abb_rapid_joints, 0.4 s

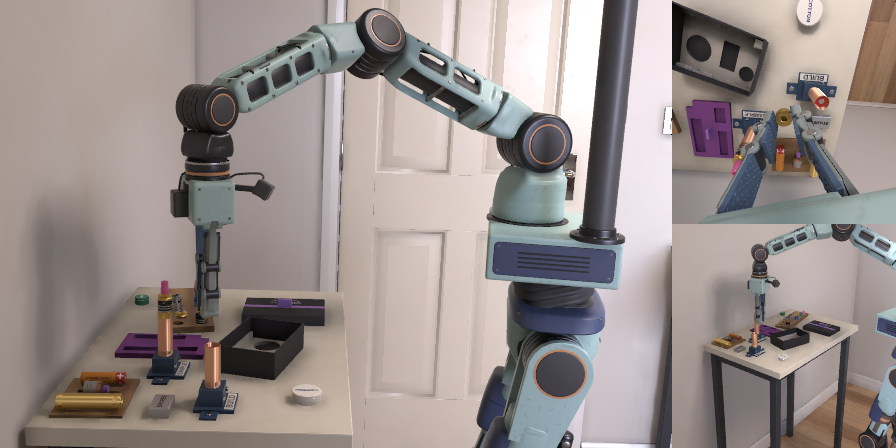R joints -25 59 38 62 -34 69 -152, 499 436 140, 0 0 -100, -52 85 0, 22. Torso joints 441. Base. Camera 104 1507 498, 18 -96 -21, -98 -20 3
MoveAbsJ [-24.7,58.9,37.7,62.1,-34.1,69.2,-151.7], vmax, fine, tool0;
g_MoveTo 21.5;
Set_torso [441.1];
Set_base [0.0,0.0,0.0];

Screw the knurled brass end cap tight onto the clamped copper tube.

MoveAbsJ [-30.8,62.7,38.7,55.9,-35.9,71.3,-156.7], vmax, fine, tool0;
g_MoveTo 0.0;
Set_base [-0.3,0.2,0.0];
